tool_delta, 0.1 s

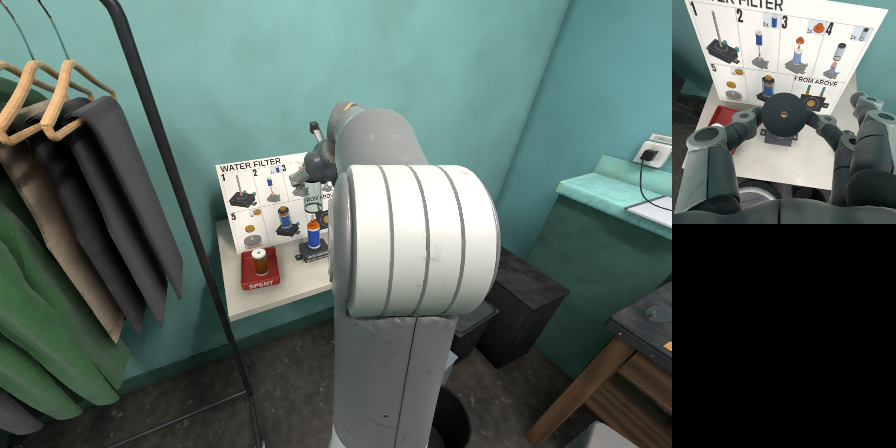R -65 335 724, -35 70 62, 87 -1 50, 50, tips 0 -38 176, 30 95 176, 0 35 178, -30 97 176. Base. Head -41 33. Camera 601, 0 55 83, 100 0 0

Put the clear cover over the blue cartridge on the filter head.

R494494506502500500485t500509498i500500500m500485497r500499500 B500500500 E501500
